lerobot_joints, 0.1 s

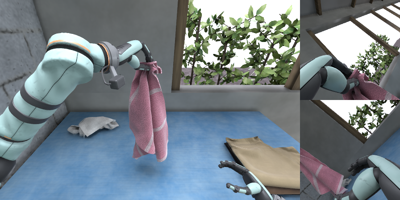R joints 28 87 -59 119 59 48 78, 433 -228 999, 17 97 17, 99 -17 0, 56, tips 13 5 104, 18 74 105, 3 73 105. L joints 80 39 -24 107 65 -72 52, 561 6 1290, 57 -47 -67, -51 43 -74, 1, tips 17 -35 104, 17 -50 107, 5 -48 105. Torso joints 240. Base. Head 0 20. Camera 158 -1 1394, 89 0 -46, 0 -100 0
{"right_j1.pos": 27.7, "right_j2.pos": 86.5, "right_j3.pos": -59.4, "right_j4.pos": 119.4, "right_j5.pos": 58.7, "right_j6.pos": 47.8, "right_j7.pos": 78.1, "right_grip.pos": 70, "right_thumb_x.pos": 12.8, "right_thumb_y.pos": 4.9, "right_thumb_z.pos": 103.9, "right_index_x.pos": 18.0, "right_index_y.pos": 74.1, "right_index_z.pos": 105.1, "right_middle_x.pos": 3.0, "right_middle_y.pos": 73.3, "right_middle_z.pos": 105.0, "left_j1.pos": 80.1, "left_j2.pos": 38.9, "left_j3.pos": -24.0, "left_j4.pos": 106.7, "left_j5.pos": 65.4, "left_j6.pos": -71.9, "left_j7.pos": 52.0, "left_grip.pos": 2, "left_thumb_x.pos": 16.9, "left_thumb_y.pos": -35.0, "left_thumb_z.pos": 103.5, "left_index_x.pos": 17.4, "left_index_y.pos": -50.4, "left_index_z.pos": 107.0, "left_middle_x.pos": 5.4, "left_middle_y.pos": -47.6, "left_middle_z.pos": 105.1, "t1.pos": 239.7, "forward.pos": 0.0, "left.pos": 0.0, "turn_left.pos": 0.0, "pan.pos": 0.0, "tilt.pos": 20.1}

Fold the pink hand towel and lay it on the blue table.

{"right_j1.pos": 27.9, "right_j2.pos": 86.3, "right_j3.pos": -59.3, "right_j4.pos": 119.4, "right_j5.pos": 59.0, "right_j6.pos": 47.5, "right_j7.pos": 78.1, "right_grip.pos": 70, "right_thumb_x.pos": 12.8, "right_thumb_y.pos": 4.6, "right_thumb_z.pos": 103.9, "right_index_x.pos": 18.0, "right_index_y.pos": 74.2, "right_index_z.pos": 105.1, "right_middle_x.pos": 3.1, "right_middle_y.pos": 72.7, "right_middle_z.pos": 105.0, "left_j1.pos": 79.7, "left_j2.pos": 39.1, "left_j3.pos": -23.5, "left_j4.pos": 106.5, "left_j5.pos": 66.3, "left_j6.pos": -70.7, "left_j7.pos": 50.7, "left_grip.pos": 0, "left_thumb_x.pos": 19.6, "left_thumb_y.pos": -71.7, "left_thumb_z.pos": 78.4, "left_index_x.pos": 15.4, "left_index_y.pos": -17.1, "left_index_z.pos": 88.5, "left_middle_x.pos": 4.1, "left_middle_y.pos": -33.6, "left_middle_z.pos": 96.9, "t1.pos": 239.7, "forward.pos": 0.0, "left.pos": 0.0, "turn_left.pos": 0.0, "pan.pos": 0.0, "tilt.pos": 20.1}
